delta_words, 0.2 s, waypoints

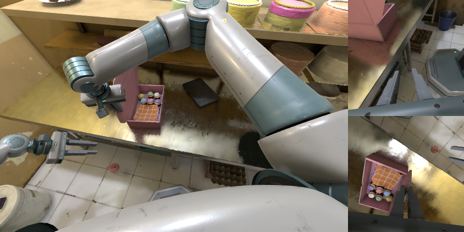R -247 449 358, -7 94 33, -98 0 -21, 8. L -403 625 244, 67 70 24, 33 0 -94, 33. Base. Head -12 54. Camera 663, 0 81 58, 100 0 0

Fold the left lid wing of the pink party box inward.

R right 6 away 2 ccw 11 close 3 L right 0 B500500500
